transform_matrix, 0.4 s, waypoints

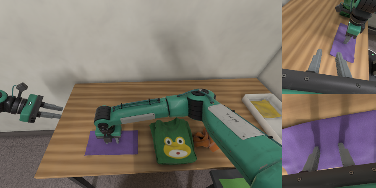R 445 127 777, -1 -1 -100, -2 -100 1, 43. L 513 346 941, 14 -81 -57, -98 -18 1, 32. Base. Head -3 46. Camera 135 -1 1432, 69 -4 -72, -5 -100 0
right matrix: 1.000 -0.024 -0.008 0.445 -0.024 -1.000 -0.005 0.127 -0.008 0.006 -1.000 0.777; gripper: 0.043
left matrix: 0.108 -0.984 0.143 0.513 -0.564 -0.179 -0.806 0.346 0.819 0.007 -0.574 0.941; gripper: 0.032
base: 0.000 0.000 0.000
head: -0.053 0.798

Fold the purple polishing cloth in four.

right matrix: 0.999 -0.032 -0.005 0.445 -0.033 -0.999 -0.011 0.127 -0.005 0.011 -1.000 0.771; gripper: 0.040
left matrix: 0.108 -0.984 0.143 0.513 -0.563 -0.179 -0.806 0.346 0.819 0.007 -0.574 0.941
base: 0.000 -0.001 0.000
